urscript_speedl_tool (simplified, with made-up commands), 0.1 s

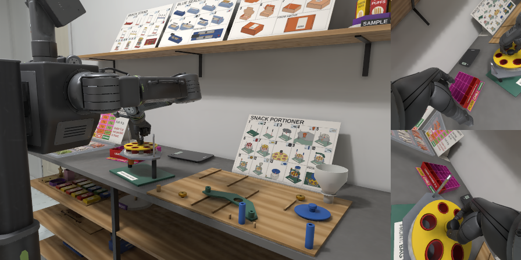R -244 261 1257, 1 100 1, 17 -1 99, 11, tips 13 23 104, 12 56 105, 5 38 53, -9 36 47, -18 35 43. L -472 90 1390, 0 100 0, -81 0 -59, 54, tips 13 6 104, 12 -85 105, 5 -36 62, -8 -34 55, -18 -32 50. Base. Camera 420, 0 16 99, 100 -1 0

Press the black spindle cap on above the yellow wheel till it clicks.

right: speedl(in_tool([0.000, 0.000, 0.000, 0.00, 0.00, 0.00]), a=5)
right: rq_move(215)
right: set_thumb([-0.001, -0.021, 0.002])
right: set_index([-0.003, 0.015, 0.002])
right: set_middle([0.000, 0.000, 0.000])
right: set_ring([0.000, 0.000, 0.000])
right: set_little([0.000, 0.000, 0.000])
left: speedl(in_tool([0.000, 0.000, 0.000, 0.00, 0.00, 0.00]), a=5)
left: rq_move(83)
left: set_thumb([0.000, 0.000, 0.000])
left: set_index([0.000, 0.000, 0.000])
left: set_middle([0.000, 0.000, 0.000])
left: set_ring([0.000, 0.000, 0.000])
left: set_little([0.000, 0.000, 0.000])
set_base([0.000, 0.000, 0.00])
